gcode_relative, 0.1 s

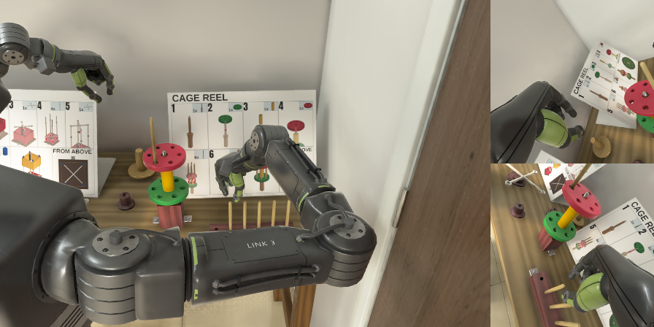R 484 -181 156, -1 -1 -100, 41 91 -1, 9, tips 15 30 125, 15 64 125, 6 43 74, -9 41 66, -21 39 60. L 499 152 348, 26 -13 -96, -85 44 -29, 7, tips 15 -31 125, 15 -62 125, 6 -44 74, -10 -40 66, -21 -39 60. Base. Camera -232 -503 836, 74 30 -60, 38 -93 1

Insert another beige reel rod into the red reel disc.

T1 G91 G1 X-0.4 Y-0.4 Z-2.1 A0.0 B0.0 C0.0 S8.3
T2 G91 G1 X0.0 Y0.0 Z0.0 A0.0 B0.0 C0.0 S7.0
